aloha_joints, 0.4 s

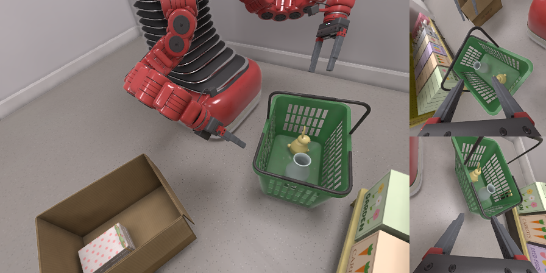R joints 51 5 27 29 100 -34 84, 425 -353 301, 44 42 -79, 90 -21 39, 63. L joints -5 10 24 29 93 -33 98, 535 -9 393, 15 -65 -75, -74 43 -52, 65. Torso joints 120. Camera 655 -677 795, -49 44 -75, 77 62 -14
[-0.088, 0.171, 0.421, 0.510, 1.628, -0.583, 1.717, 0.81, 0.882, 0.095, 0.475, 0.507, 1.749, -0.594, 1.468, 0.79, 0.120]

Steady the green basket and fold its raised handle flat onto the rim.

[-0.288, 0.212, 0.476, 0.512, 1.580, -0.592, 1.586, 0.76, 0.715, 0.096, 0.497, 0.519, 1.731, -0.600, 1.418, 0.75, 0.120]
